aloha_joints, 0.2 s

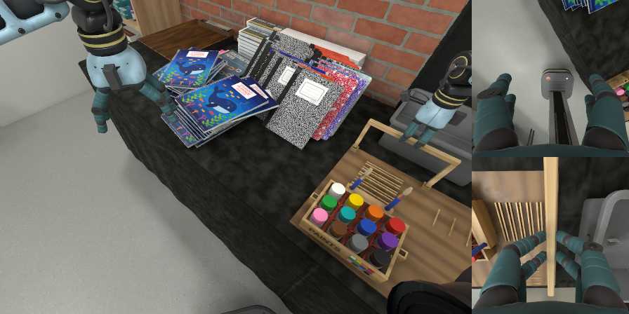R joints -54 115 22 60 -59 69 -144, 455 -607 147, 1 -1 -100, 57 -82 1, 8, tips 19 -11 131, 19 13 131, -19 13 131, -19 -11 131. L joints 111 27 -94 83 -72 97 -33, 503 96 326, 0 0 -100, 0 -100 0, 112, tips 19 66 131, 19 -66 131, -19 -66 131, -19 66 131. Torso joints 664. Base. Camera 129 -19 618, 61 -13 -78, -21 -98 0
[1.929, 0.464, -1.641, 1.444, -1.265, 1.700, -0.583, 1.00, 0.019, 0.066, 0.131, 0.019, -0.066, 0.131, -0.019, -0.066, 0.131, -0.019, 0.066, 0.131, -0.947, 1.999, 0.392, 1.042, -1.033, 1.201, -2.519, 0.07, 0.019, -0.011, 0.131, 0.019, 0.013, 0.131, -0.019, 0.013, 0.131, -0.019, -0.011, 0.131, 0.664, 0.000, 0.000, 0.000]

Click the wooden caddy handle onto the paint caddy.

[1.930, 0.466, -1.641, 1.446, -1.265, 1.700, -0.581, 1.00, 0.019, 0.066, 0.131, 0.019, -0.066, 0.131, -0.019, -0.066, 0.131, -0.019, 0.066, 0.131, -0.543, 1.851, 0.233, 1.351, -1.265, 1.306, -2.321, 0.00, 0.019, 0.001, 0.125, 0.019, -0.007, 0.121, -0.019, -0.006, 0.122, -0.019, 0.007, 0.122, 0.664, 0.000, 0.000, 0.000]
